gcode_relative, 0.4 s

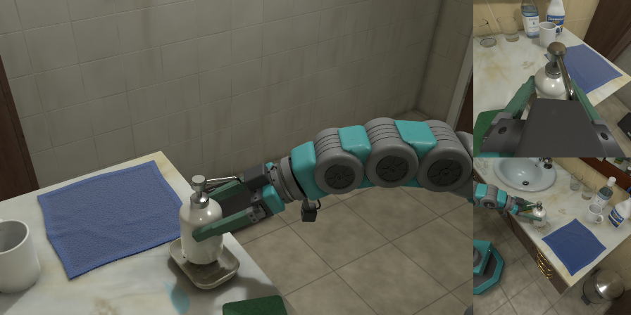R 593 121 914, 84 19 -50, 22 -98 0, 68. Camera 399 689 1457, 19 -79 -58, -97 -24 0

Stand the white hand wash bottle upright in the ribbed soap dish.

G91 G1 X0.3 Y-0.6 Z-3.6 A0.0 B0.0 C0.0 S63.3
